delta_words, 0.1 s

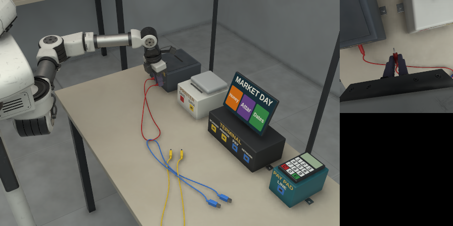R -48 912 1387, 16 98 9, 53 -1 -85, 11. Base. Camera 1006, 0 61 79, 100 0 0

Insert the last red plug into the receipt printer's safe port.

R right 2 down 2 near 4 close 11
